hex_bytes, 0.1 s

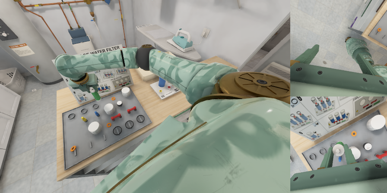R -297 412 364, -9 96 28, 97 3 23, 31. L -527 242 -196, 0 100 0, 73 0 69, 110. Base. Head -43 52. Camera 576, 0 79 61, 100 0 0

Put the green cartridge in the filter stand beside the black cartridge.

8569147887F0809844C66800800800800800800000800800800800800
